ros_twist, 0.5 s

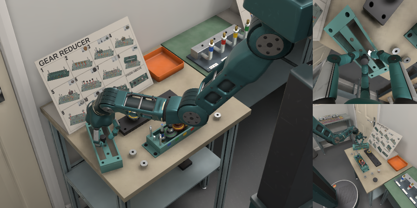R 468 305 68, 0 1 -100, -97 -25 0, 34, tips 0 -25 152, 22 13 152, -22 13 152. Base. Camera -499 666 1243, 61 -36 -71, -52 -85 -1

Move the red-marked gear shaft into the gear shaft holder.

twist: {linear: {x: -0.013, y: -0.055, z: 0.097}, angular: {x: -0.01, y: 0.01, z: -0.31}}
gripper: {position: 0.022}
thumb: {thumb_x: 0.000, thumb_y: 0.013, thumb_z: 0.000}
index: {index_x: -0.011, index_y: -0.006, index_z: 0.000}
middle: {middle_x: 0.009, middle_y: -0.006, middle_z: 0.000}
cmd_vel: {linear: {x: 0.000, y: 0.000}, angular: {z: 0.000}}
